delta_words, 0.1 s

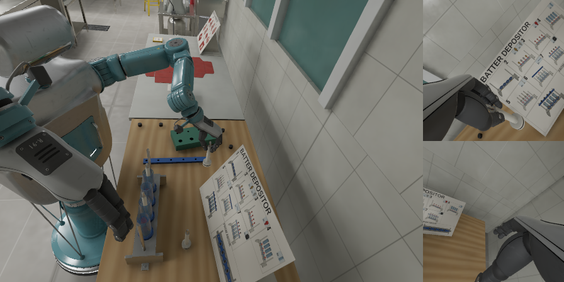R -140 314 169, 0 100 0, 91 0 -41, 96, tips 15 -12 123, 21 106 124, 4 106 125. L 57 601 594, 2 100 1, -100 2 1, 6, tips 16 -36 124, 24 -57 125, 6 -56 126. Base. Camera 856, 8 69 72, 99 -11 0

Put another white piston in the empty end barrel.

R right 0 tipaway 0 L left 32 up 6 near 44 cw 1 close 6t501492498i499505498m500505498 B500500500
